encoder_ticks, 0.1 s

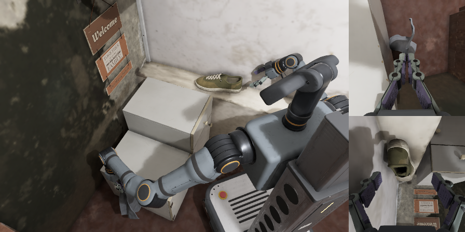R joints 13 36 109 63 -80 -31, 554 -233 592, 47 49 -73, -73 68 -1, 96. L joints 0 54 65 51 -90 19, 318 594 365, -27 1 -96, -61 78 17, 2. Torso joints 334. Camera -271 459 1552, 60 -17 -78, -34 -94 -5
2193,2459,3289,2767,1133,1700,96,2046,2667,2784,2633,1027,2262,2,334

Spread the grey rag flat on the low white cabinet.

2193,2459,3289,2766,1132,1700,96,1964,2703,2859,2712,1122,2201,0,334
